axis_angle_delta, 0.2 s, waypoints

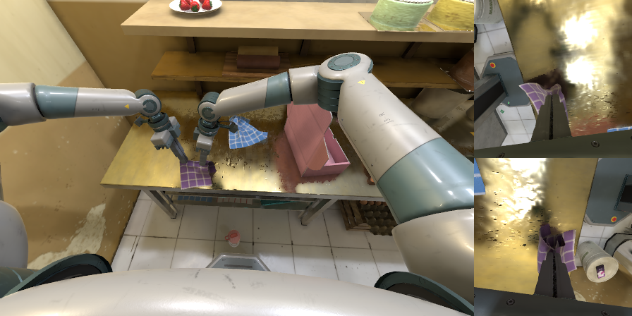R 520 164 84, -13 24 -96, -99 3 15, 3. L 529 244 83, -15 -24 -96, 99 -3 -14, 2. Base. Head 3 54. Camera 129 6 672, 58 3 -81, 5 -100 0

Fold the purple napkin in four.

right position: 3.7 0.0 -3.4; rotation: -0.06 1.00 0.00 3.6; gripper: 0.0
left position: 3.6 -0.1 -3.4; rotation: -0.07 1.00 0.00 3.6; gripper: 0.0
base: -0.1 0.0 0.0
